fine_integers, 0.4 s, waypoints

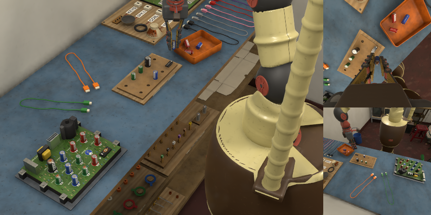R 512 -386 892, 0 1 -100, -86 -51 -1, 16. Camera -86 982 1961, 31 -66 -69, -90 -44 1
51170,-38574,89210,-27240,15429,108,1553

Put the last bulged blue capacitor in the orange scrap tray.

49764,-55301,86060,-25197,18625,-12,0
